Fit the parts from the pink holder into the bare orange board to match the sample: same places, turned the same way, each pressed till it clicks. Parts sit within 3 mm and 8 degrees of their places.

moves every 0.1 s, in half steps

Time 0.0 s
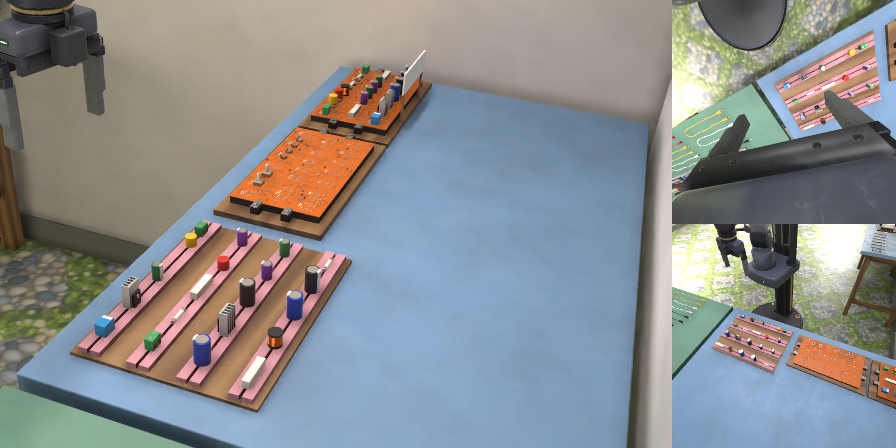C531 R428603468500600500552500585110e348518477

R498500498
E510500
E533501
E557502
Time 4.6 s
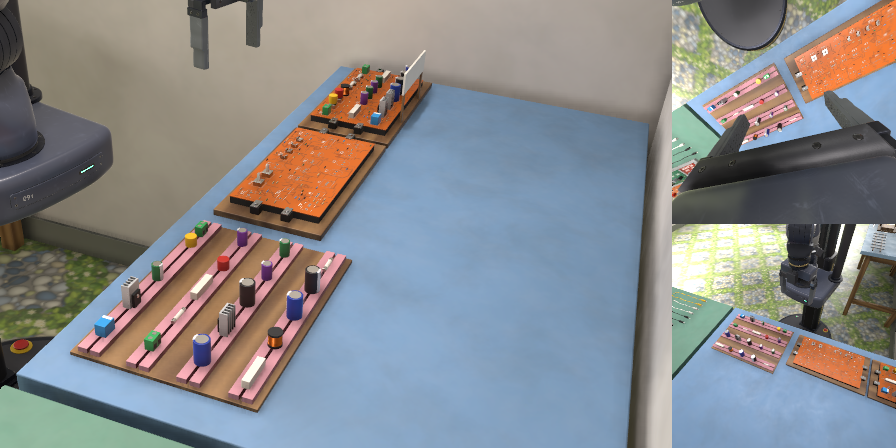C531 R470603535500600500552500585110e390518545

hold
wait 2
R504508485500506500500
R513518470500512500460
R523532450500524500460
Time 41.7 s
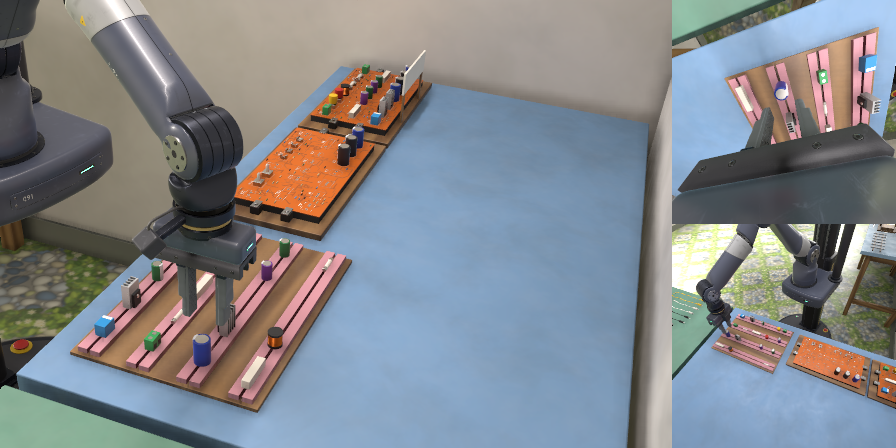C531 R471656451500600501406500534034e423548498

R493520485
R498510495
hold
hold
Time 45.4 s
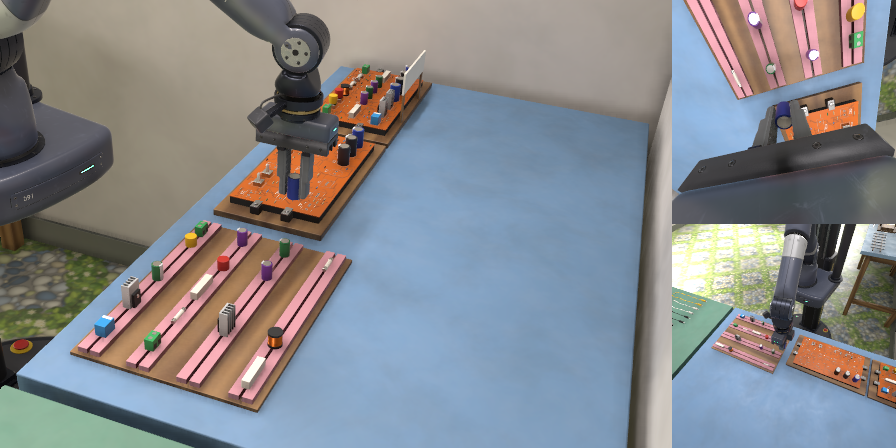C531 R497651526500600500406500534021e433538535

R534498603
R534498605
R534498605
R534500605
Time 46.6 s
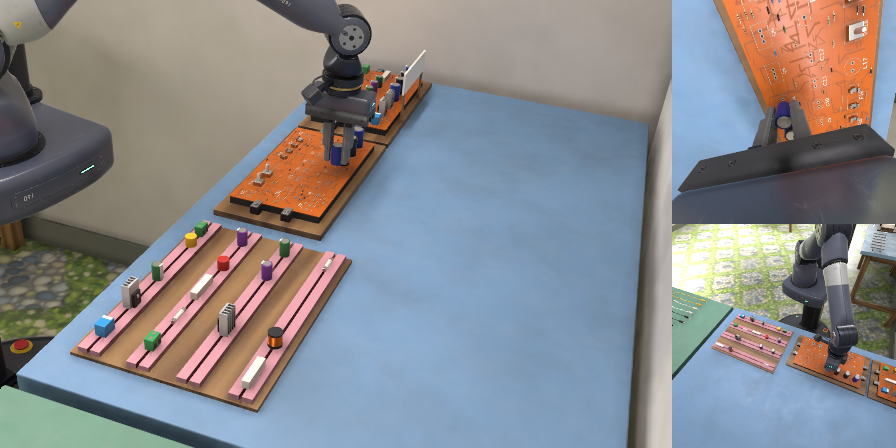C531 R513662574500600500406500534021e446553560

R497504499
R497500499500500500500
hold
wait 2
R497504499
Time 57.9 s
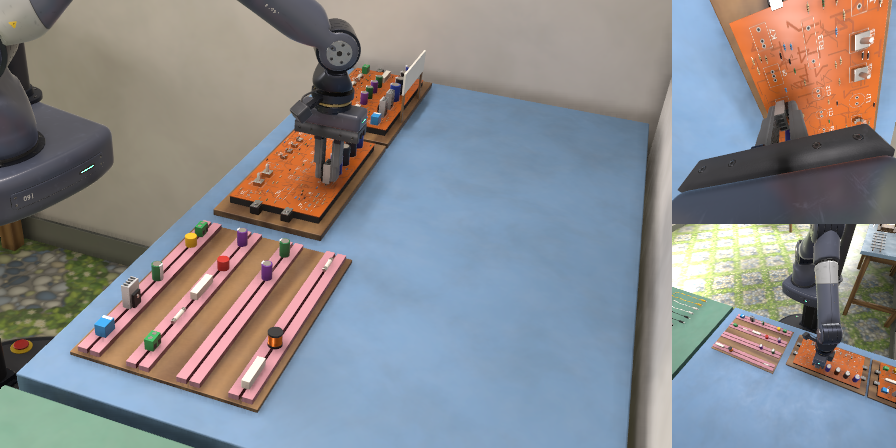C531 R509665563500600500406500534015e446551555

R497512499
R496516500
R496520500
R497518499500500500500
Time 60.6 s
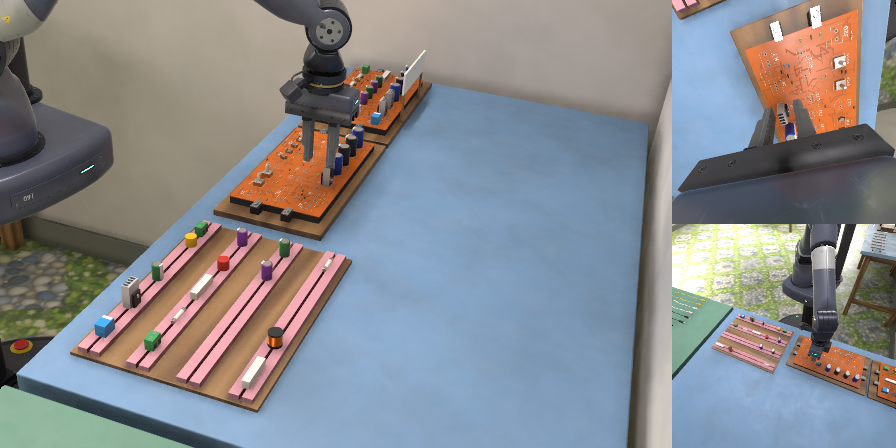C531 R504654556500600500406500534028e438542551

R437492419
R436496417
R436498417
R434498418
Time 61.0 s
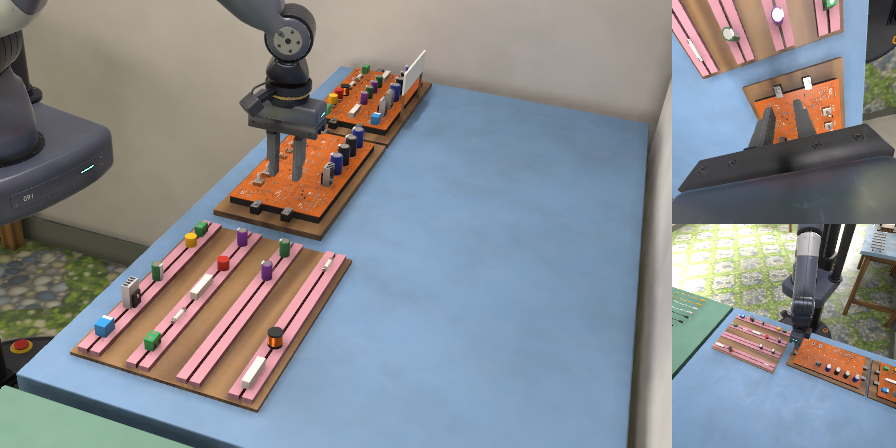C531 R490653538500600500406500534028e430535542

R433498416
R436498417
R437500419
R436498417
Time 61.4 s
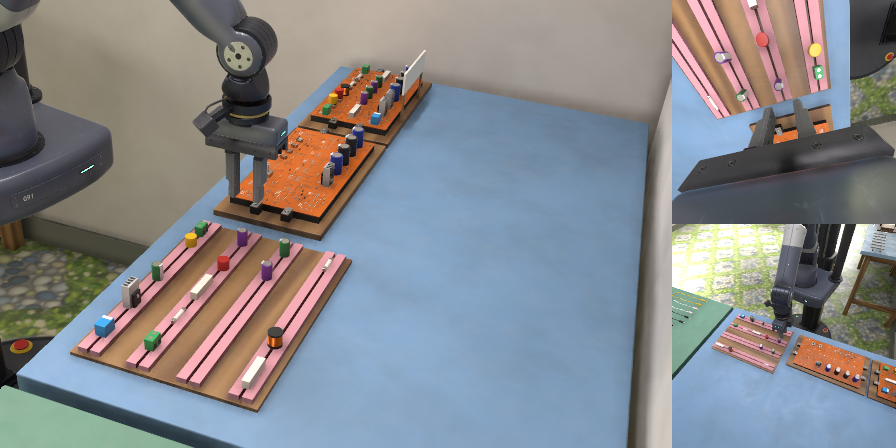C531 R478653522500600500406500534028e422531534

R435498415
R436498417
R436500417
R436500417
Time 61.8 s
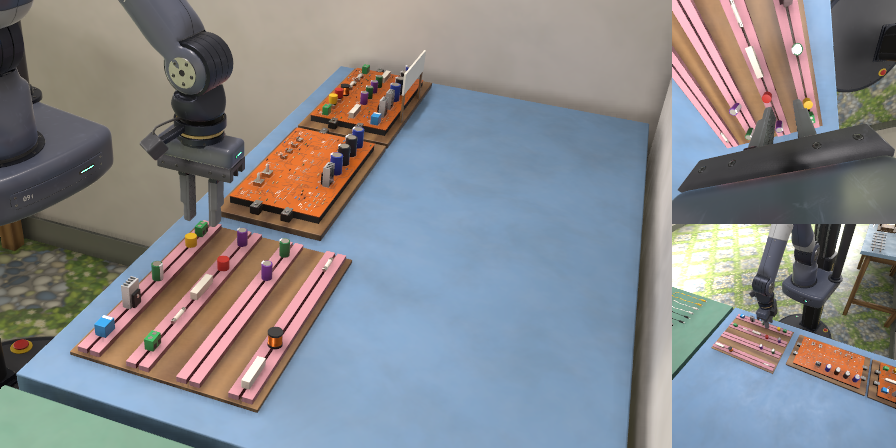C531 R462653501500600500406500534028e415529525

R436500417
R437500419
R442504425
R449512435
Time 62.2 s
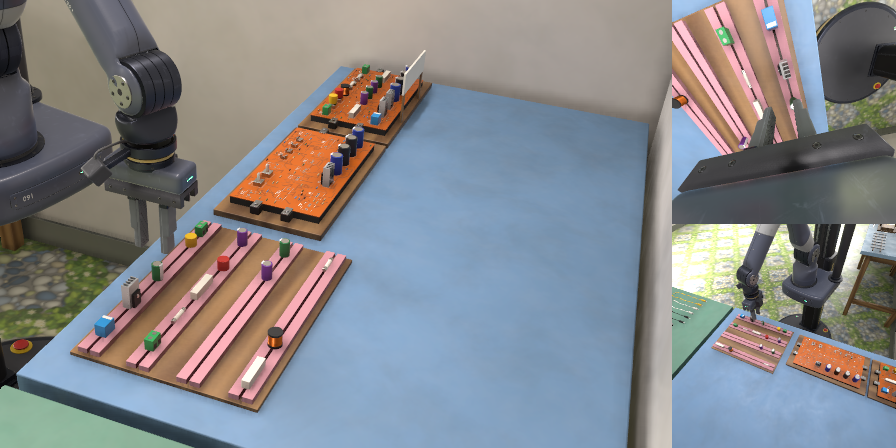C531 R449653483500600500406500534028e409529517

R464522455
R479526472
R492520486500500500500
R497512497
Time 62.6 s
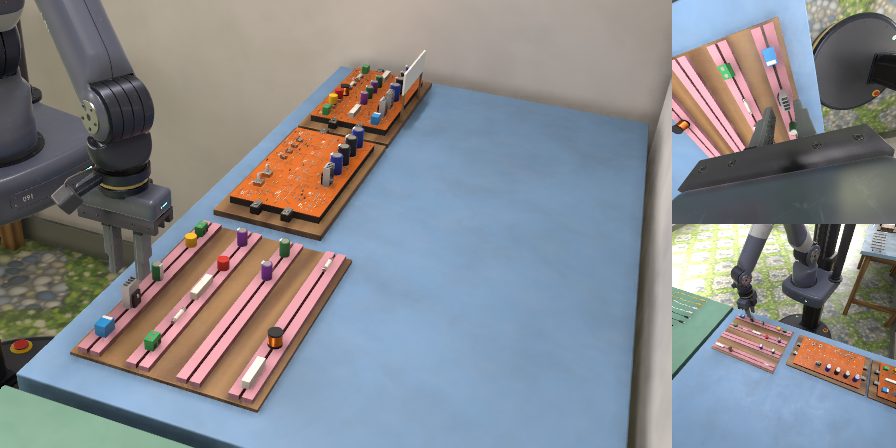C531 R443658476500600500406500534028e409531511

hold
R500500500
R500500500
hold
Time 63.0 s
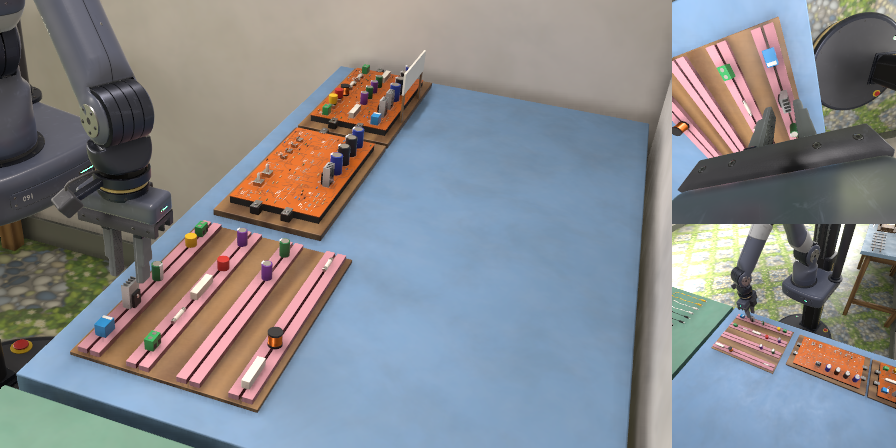C531 R444659476500600500406500534028e410532510

hold
hold
R498512501500502500500
R498526501
R498536501500502500500
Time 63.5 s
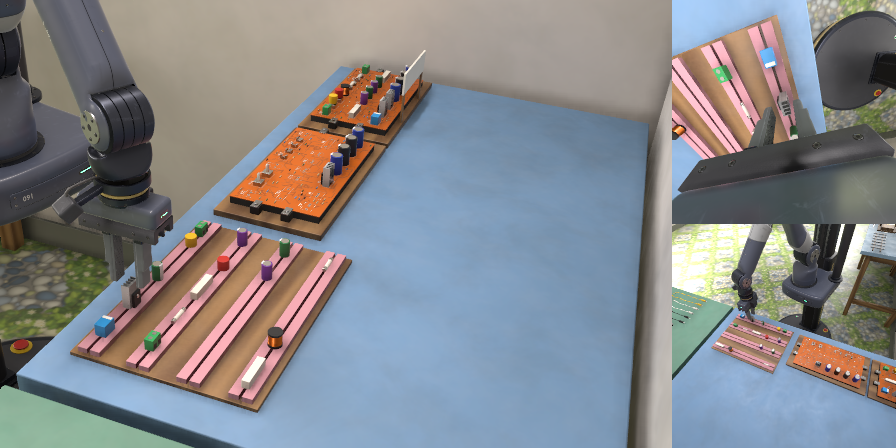C531 R443662476500600500406500535028e411533509

R499540498
R498532501
R498518501
R498508501
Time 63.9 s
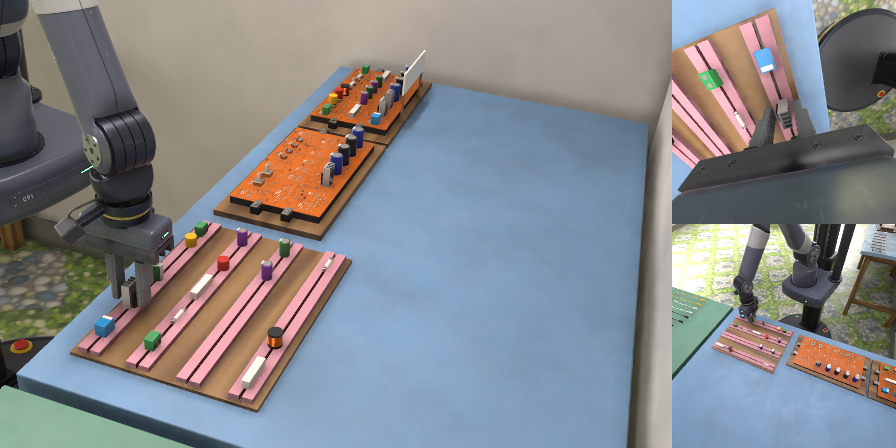C531 R443669476500600500407500535028e415537505

hold
hold
R500498500500500500472
hold
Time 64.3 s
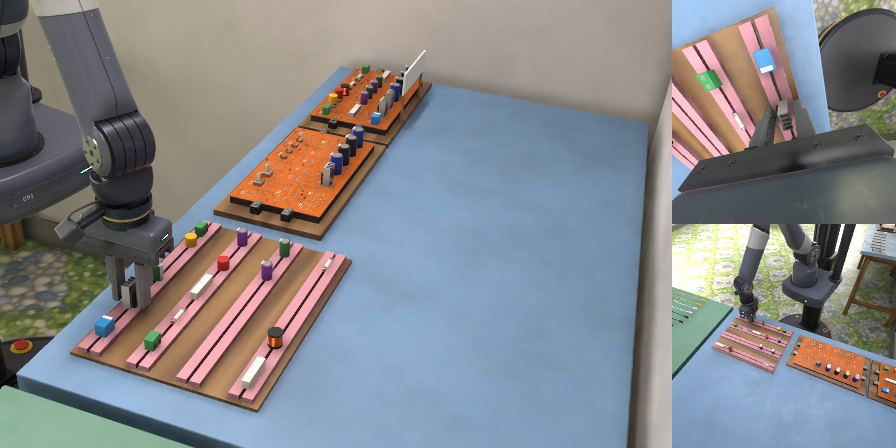C531 R443669476500600500407500535023e415537505

hold
hold
hold
hold
R498482501
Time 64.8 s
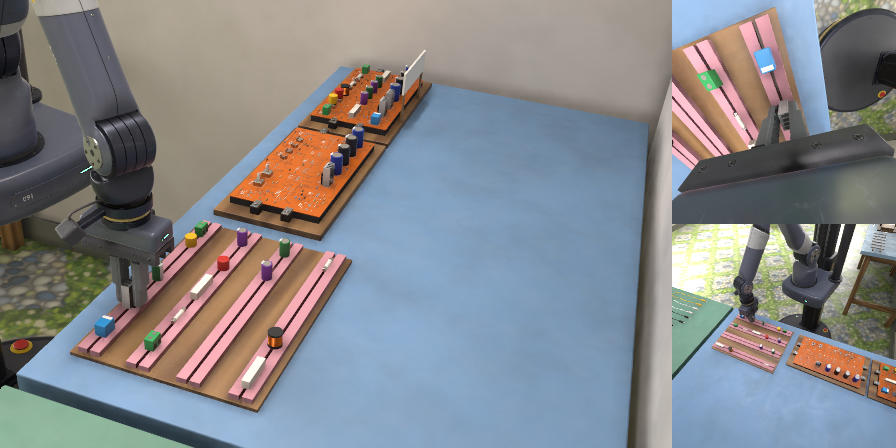C531 R444669476500600500407500535015e415537505

R498460501
R501436502
R505424506
R518436525500506500500
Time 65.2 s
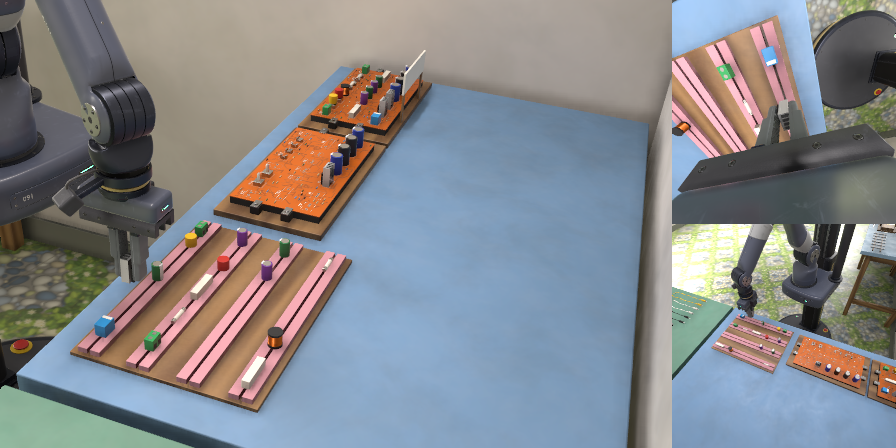C531 R444657477500600500406500535015e409530512

R532456542500516500500
R544476555500532500500
R550490561500550500500
R552498566500572500500
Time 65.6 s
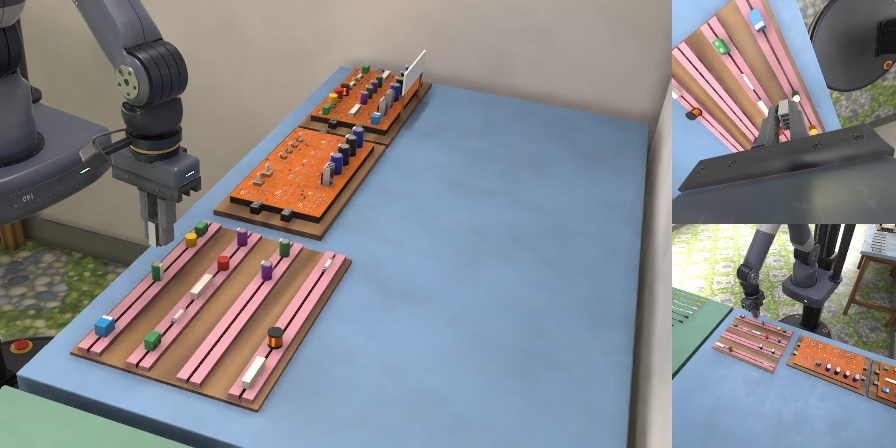C531 R453650488500600499418500557015e410528520

R552500566500588500500
R551500565502594499500
R552498566501598497500
R551498565499600498500
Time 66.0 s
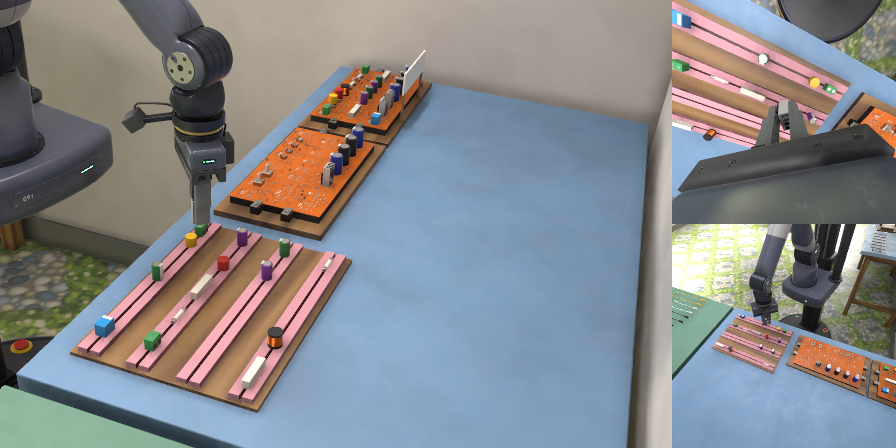C531 R464650501500600500465500594015e415528527

R551500565500600500500
R551500565502598499500
R551500565501598497500
R552500566499600498500
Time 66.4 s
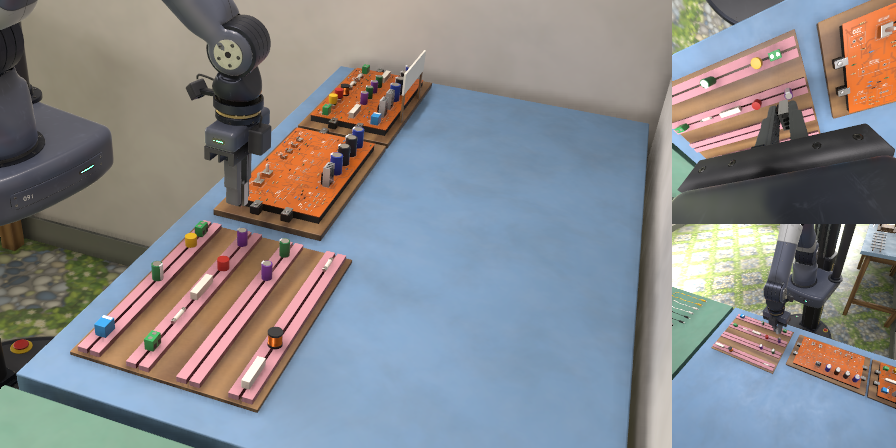C531 R477650517500600500547500588015e421531533

R552500566500600500500
R551498565502600499500
R551498565501600497500
R551498565499596498500
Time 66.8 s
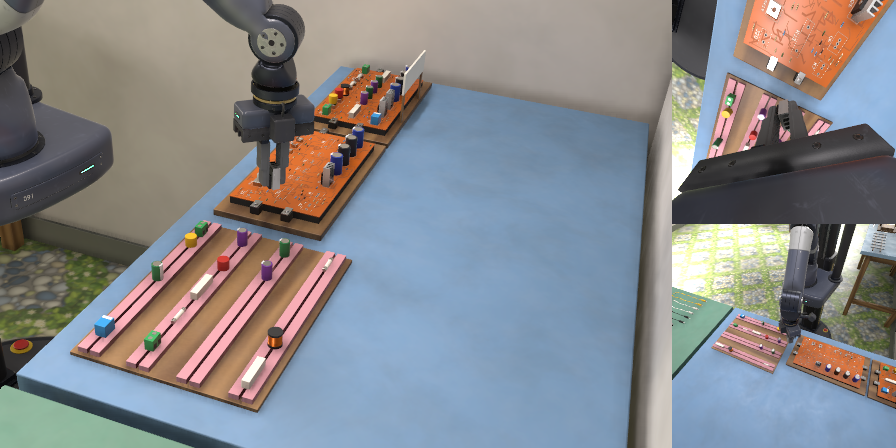C531 R489650532500600500595500531015e428534540

R549500565500590500500
R551502565500576500500
R550506563499558498500
R542520554501536497500
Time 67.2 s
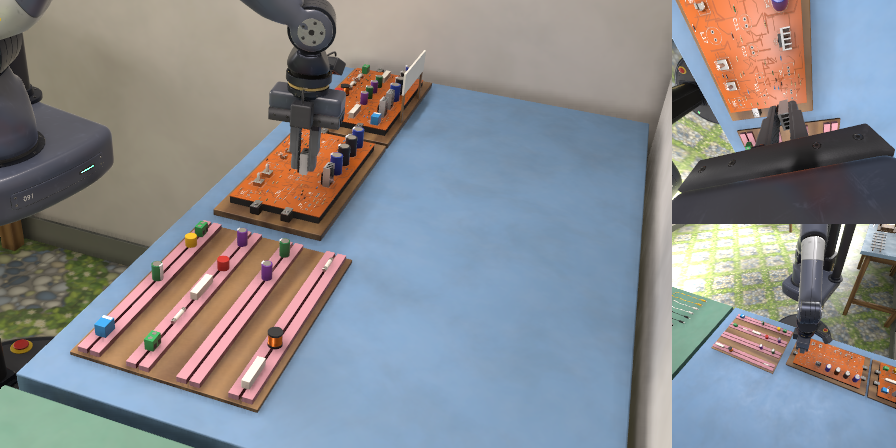C531 R500651547499600499597500475015e435540547

R532534542502518499500
R517542523
R506542508
R498528501
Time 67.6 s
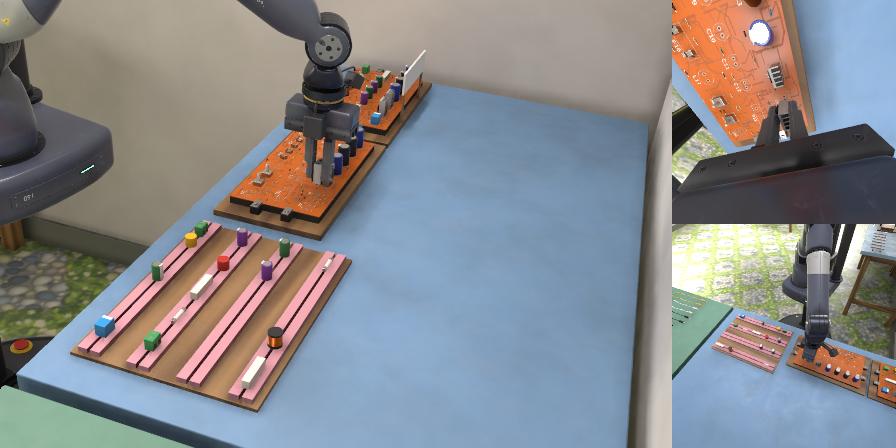C531 R505660553499600500594501467015e442546549

R497512499
R497504499
hold
hold
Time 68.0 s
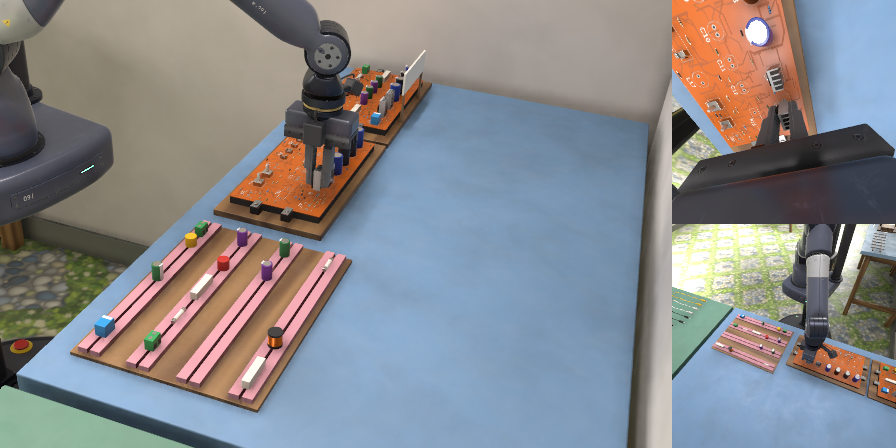C531 R505662553500600500594501467015e443547549

hold
R497504499499502498500
R497508499
R497508499500500500500
R497508499
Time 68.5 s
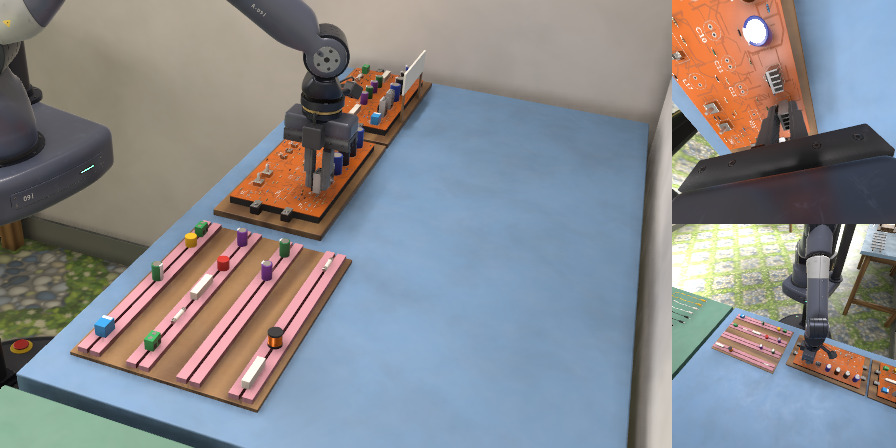C531 R505664553500600500594500467015e443548550

R498506501
R497506499
R496510500
R496512500
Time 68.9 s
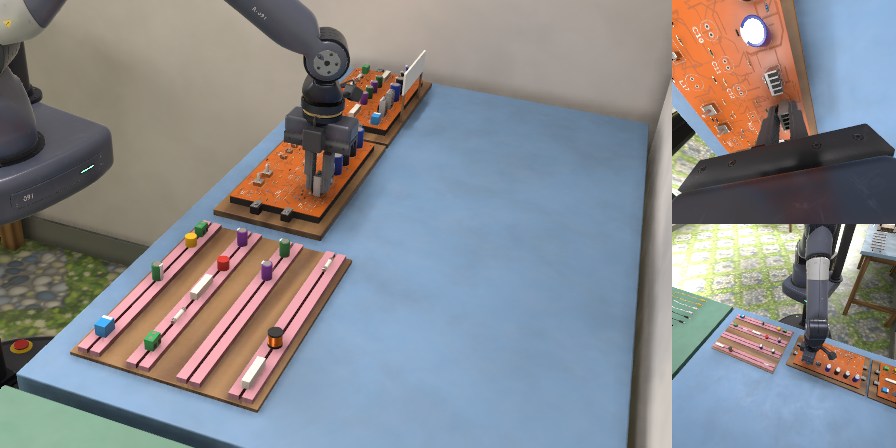C531 R505665553500600500594500467015e444549550

R496516500
R496520500
R496520500
R496516500
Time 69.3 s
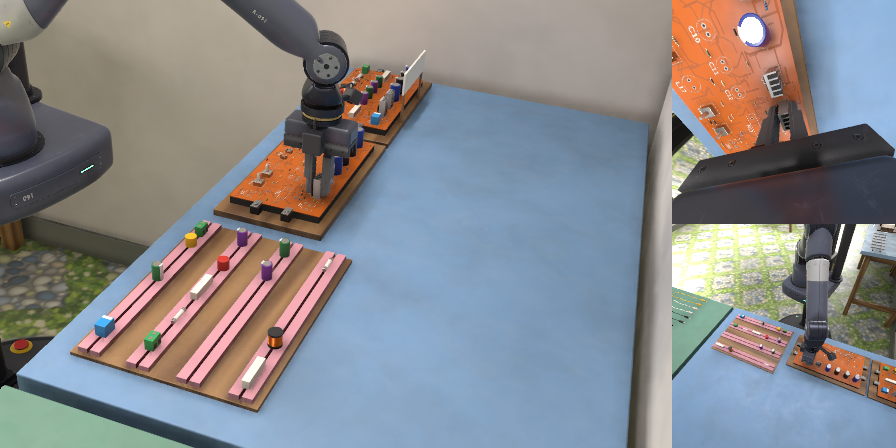C531 R505666553500600500594500467015e445549550

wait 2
R496508500
R496502500
R496498500
R496496500
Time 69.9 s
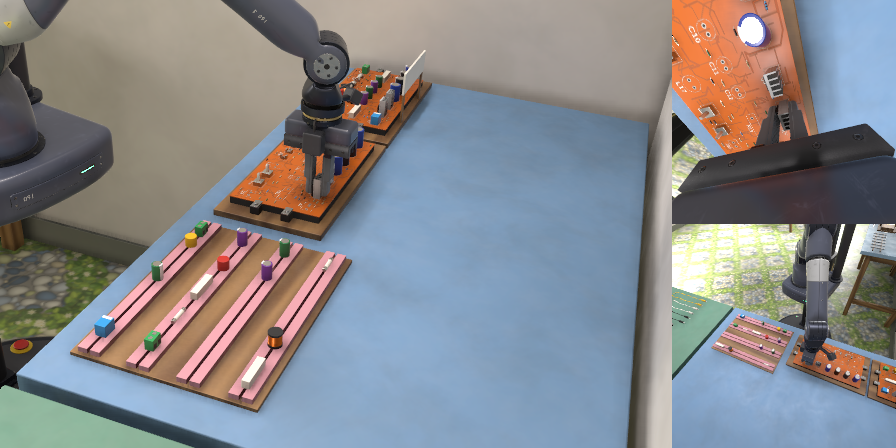C531 R505666553500600500594500466015e444549550

hold
hold
R496494500500500500513
hold
hold
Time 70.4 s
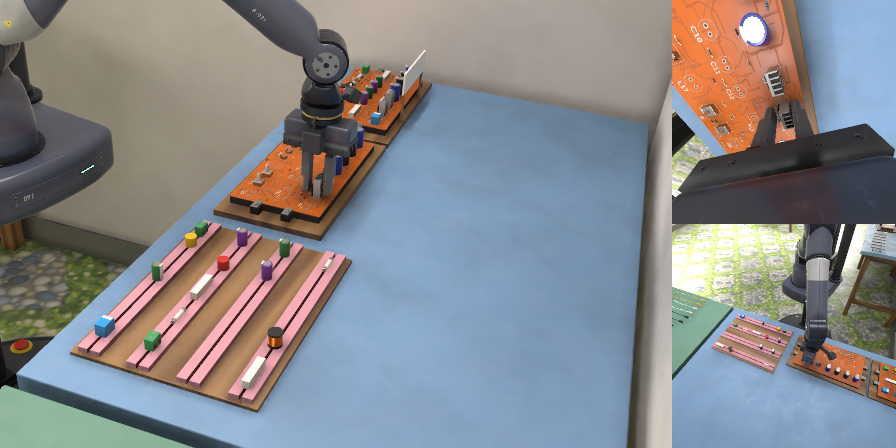C531 R505666553500600500594500466028e444549550

hold
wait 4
R499500498
hold
hold
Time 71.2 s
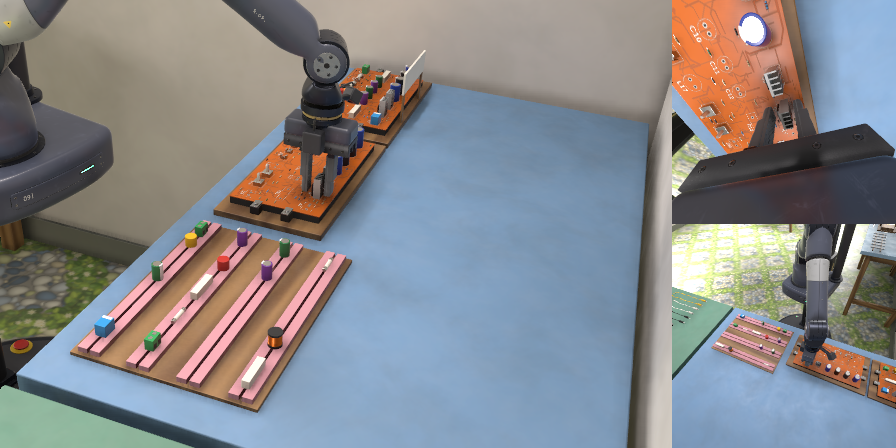C531 R505666553500600500594500466028e444549550

hold
R497480499
R496458495
R485442482
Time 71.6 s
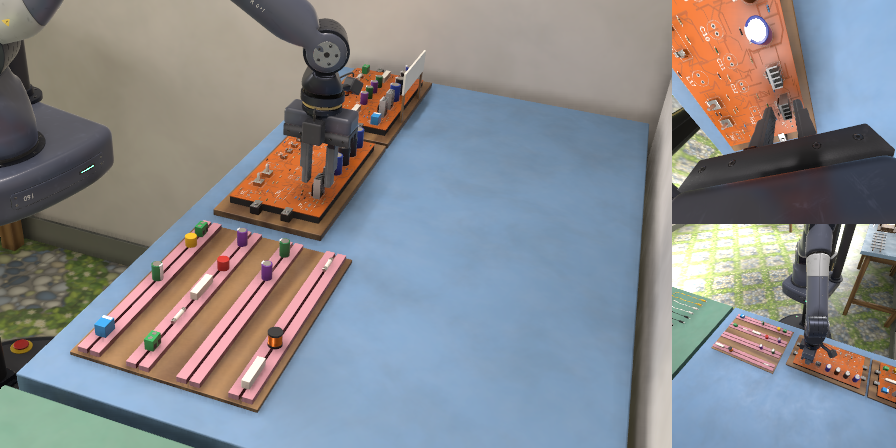C531 R505660552500600500594500467028e442547549

R474440466
R457456443
R441478423
R434492413
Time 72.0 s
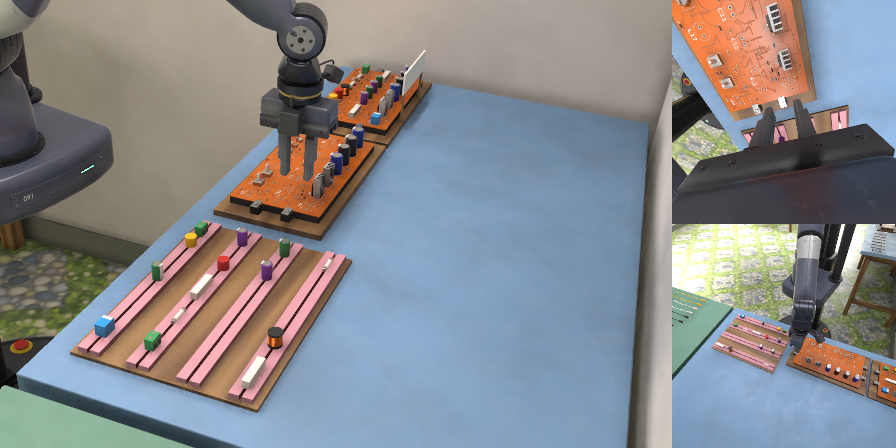C531 R494652538500600500594500467028e433538543

R434498412
R434498412
R434498411
R434498411
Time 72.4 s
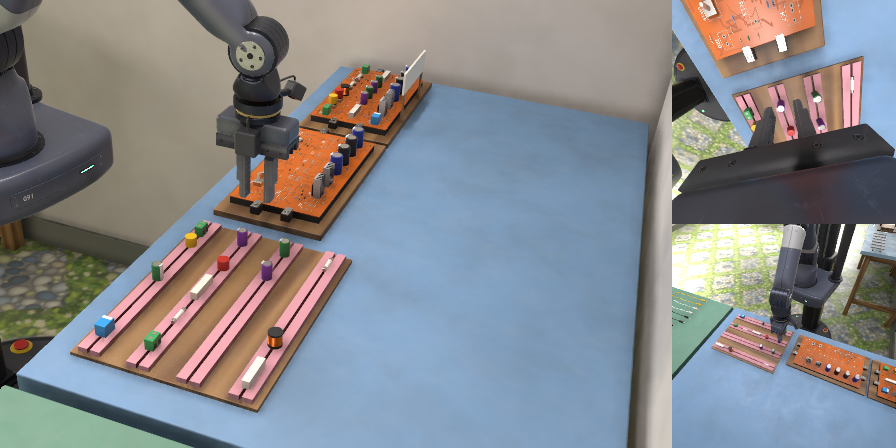C531 R480652519500600500594500467028e425533534

R434498413
R434498413
R434500411
R433500410
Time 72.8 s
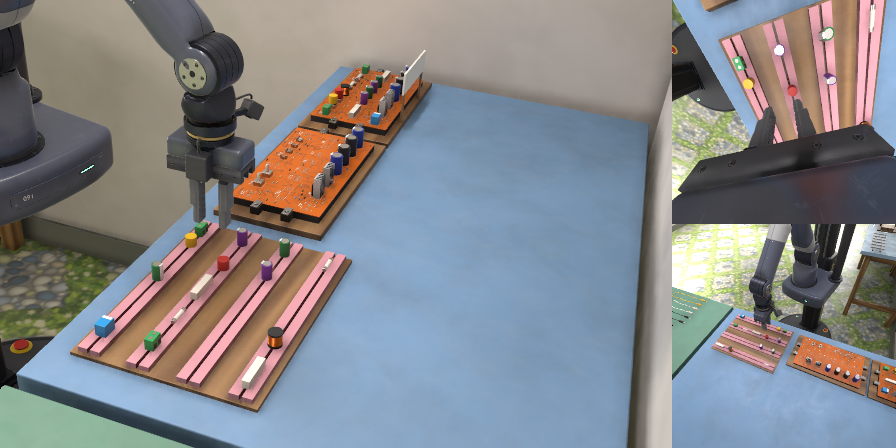C531 R466652499500600500594500467028e418530525

R434498413
R434498413500502500500
R435498411
R435500411
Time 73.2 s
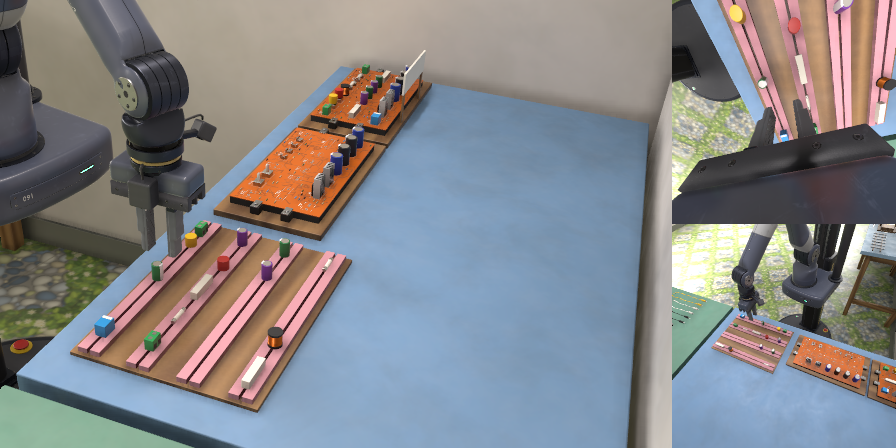C531 R452652480501600501594499466028e411530516

R437502414
R440506420
R447514432
R463526451
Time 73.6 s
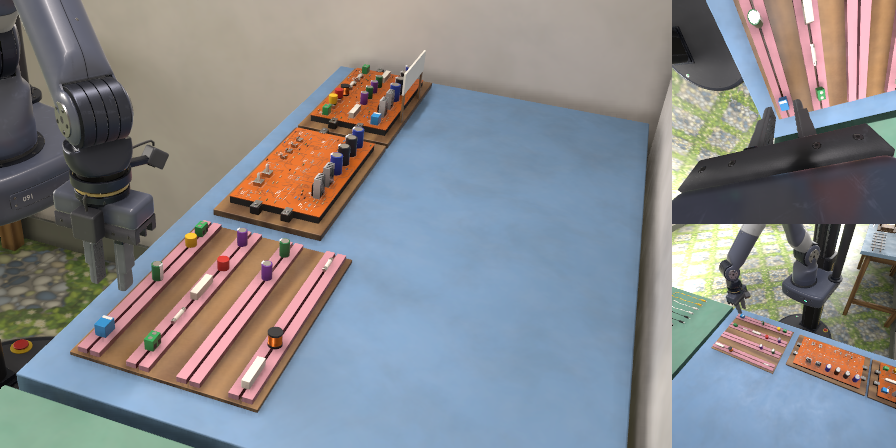C531 R440654463501600500594499466028e406532507

R478532471
R490524487
R497514497
hold
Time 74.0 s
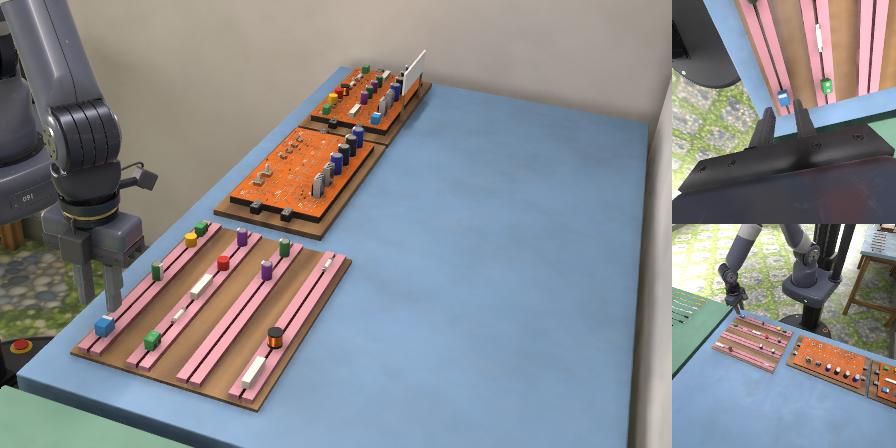C531 R438659460500600500594500466028e406535502

hold
hold
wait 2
R502500504
hold
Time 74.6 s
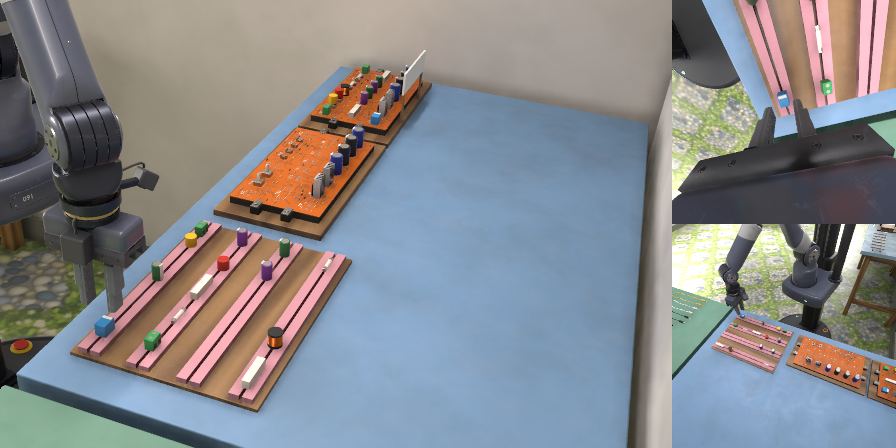C531 R438659461500600500594500466028e407535502

hold
hold
R498510501
R498524501500502500500
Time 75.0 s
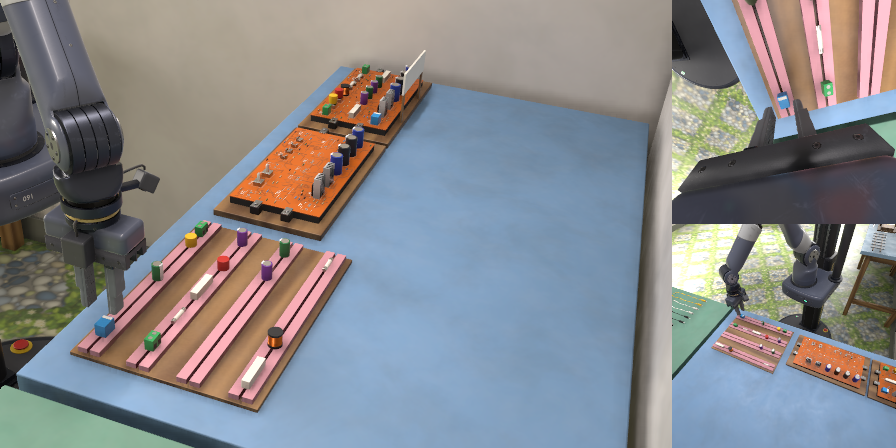C531 R438661461500600500594500466028e407535502

R500536500
R501540502
R499532503
R498518501
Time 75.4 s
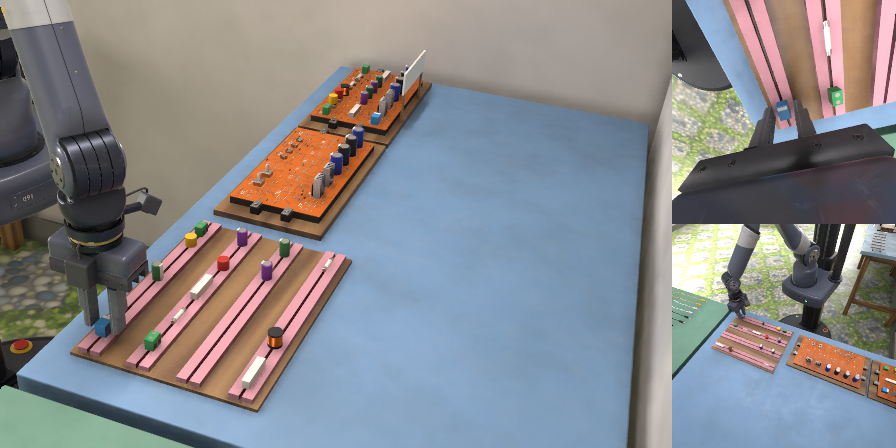C531 R438669461500600500594500465028e410539498

R500508500
hold
R498498501
R498498501500500500472
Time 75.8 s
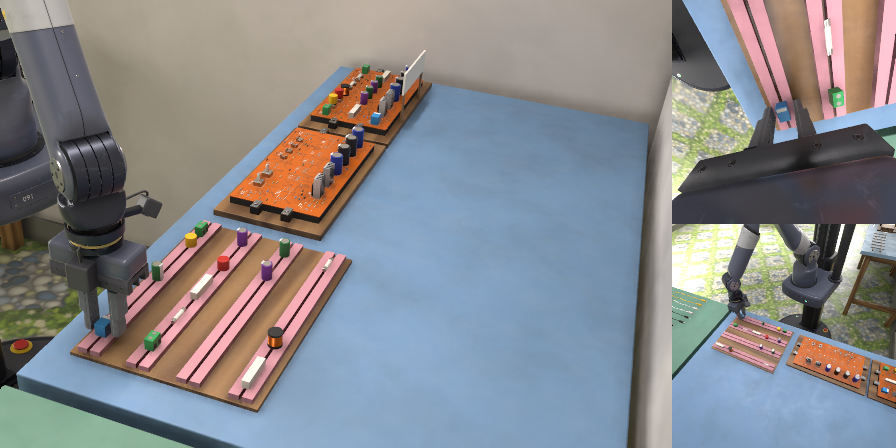C531 R438669461500600500594500465028e411540497

hold
hold
hold
hold
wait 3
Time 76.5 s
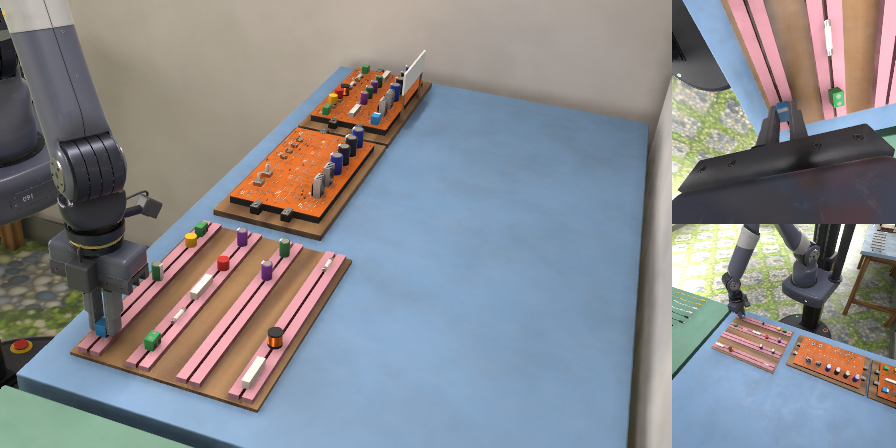C531 R438669461500600500594500465015e411540497

R498480501
R498458501
R502434504
R507424510
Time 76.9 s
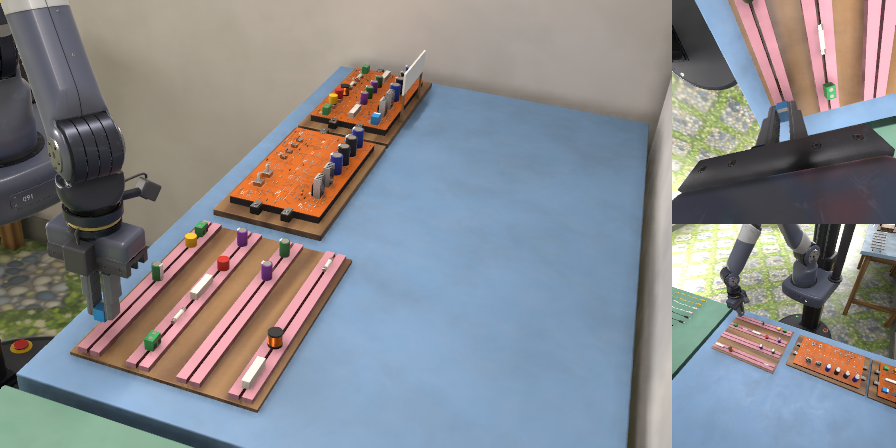C531 R438661461500600500594500465015e407535502

R526436534
R546456558
R559478577
R562492584
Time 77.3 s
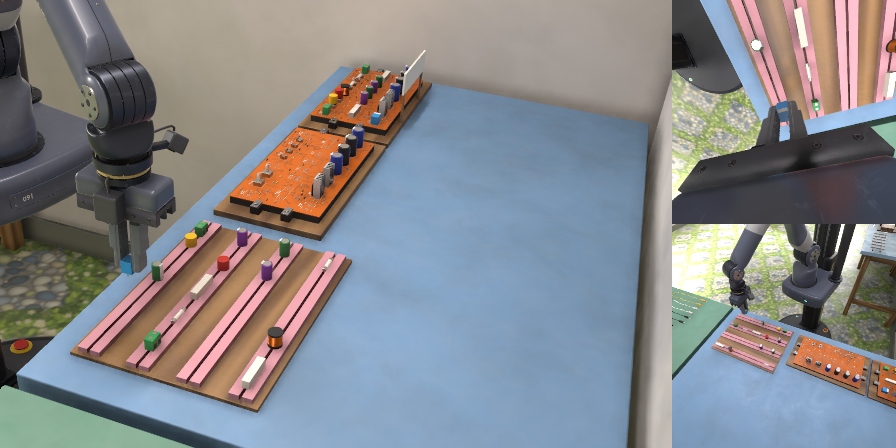C531 R447651473500600500594500465015e408530512

R566498587
R567500586
R567500586
R566500587
